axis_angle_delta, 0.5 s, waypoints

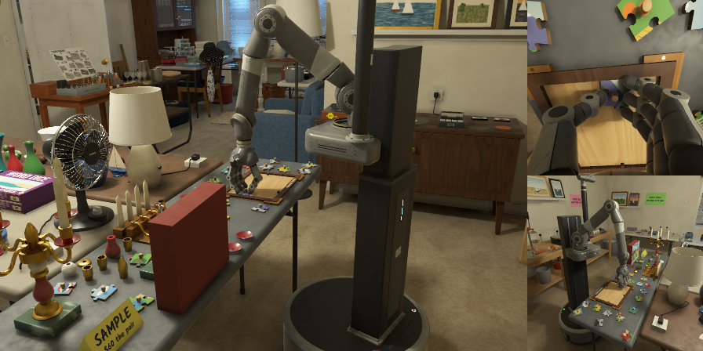R 441 163 36, 0 -1 -100, 99 16 0, 27, tips 0 -25 175, 30 22 178, 0 24 178, -30 22 178. Base. Camera -743 1473 722, 60 -72 -34, -77 -63 -2

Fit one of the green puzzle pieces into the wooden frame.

position: 1.7 -0.2 2.4; gripper: 2.5; thumb: 0.0 0.0 0.0; index: 0.0 0.1 0.0; middle: 0.0 -0.2 0.0; ring: 0.0 0.0 0.0
